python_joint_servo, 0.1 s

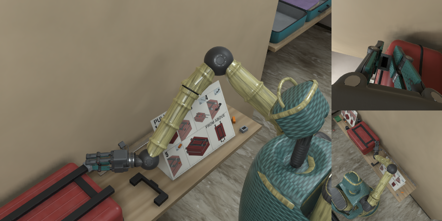R joints 124 -9 55 106 -6 57 55, 676 432 200, 65 76 0, 0 1 -100, 25. Torso joints 437. Camera -231 929 1412, 51 -52 -68, -71 -71 1
arm.servo_j([2.170, -0.161, 0.955, 1.850, -0.105, 0.996, 0.961])
arm.gripper.move(0.025)
torso.move(0.437)

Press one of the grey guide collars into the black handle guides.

arm.servo_j([2.174, -0.153, 0.954, 1.859, -0.104, 0.988, 0.962])
arm.gripper.move(0.000)
